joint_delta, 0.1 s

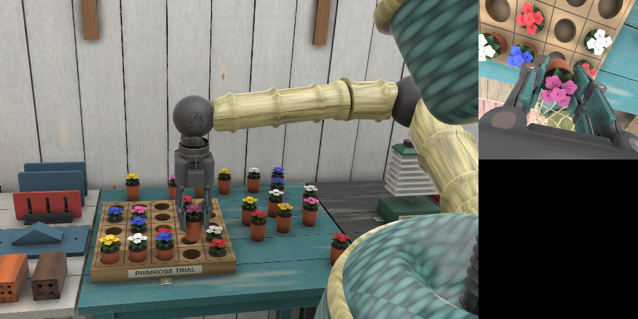R joints 112 38 76 108 106 85 -87, 689 -84 981, 0 -1 -100, -43 -90 1, 38. Torso joints 544. Base. Camera -78 382 1475, 74 -56 -37, -59 -81 5

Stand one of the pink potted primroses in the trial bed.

R497496499500496493509498 B500500500
